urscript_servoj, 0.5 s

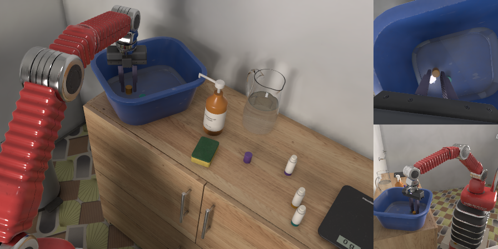R joints 23 47 60 1 73 -23, 681 -276 66, 1 1 -100, 0 -100 -1, 30. Camera -373 -304 931, 70 -13 -71, -12 -99 6
servoj([0.4013, 0.8134, 1.0402, 0.0134, 1.2804, -0.4026])
rq_move(195)

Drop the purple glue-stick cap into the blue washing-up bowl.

rq_move(148)
